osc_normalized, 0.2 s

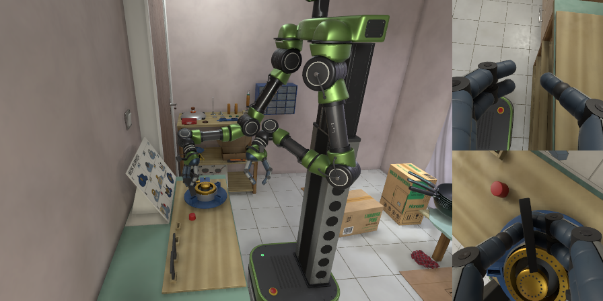R 582 34 123, 10 48 -87, 65 -70 -31, 2, tips 0 -10 144, 12 8 146, -12 9 146. L 293 220 231, 0 67 -74, 100 0 0, 26, tips 0 22 145, 12 -21 146, -12 -21 146. Base. Camera 524 1149 784, -9 -91 -40, -99 10 0

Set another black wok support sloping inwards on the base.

[-0.001, 0.000, -0.009, 0.000, 0.008, -0.007, 1.00, 0.000, 0.000, 0.000, 0.000, 0.000, 0.000, 0.000, 0.000, 0.000, 0.000, 0.000, 0.000, 0.000, 0.000, 0.000, 0.59, 0.000, 0.000, 0.000, 0.000, 0.000, 0.000, 0.000, 0.000, 0.000, 0.000, 0.000, 0.000]
